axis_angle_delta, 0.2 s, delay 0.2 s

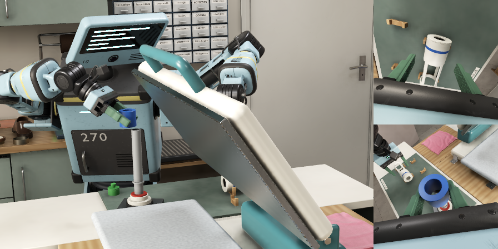R 599 146 271, 20 80 -57, 97 -25 0, 46. L 462 444 102, -3 6 -100, -95 -32 1, 81. Camera 2248 370 622, -98 -4 -22, -3 100 -3

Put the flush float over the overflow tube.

right position: 0.6 2.2 -0.1; rotation: 0.42 -0.56 -0.71 0.7; gripper: 3.6
left position: 0.0 0.0 0.0
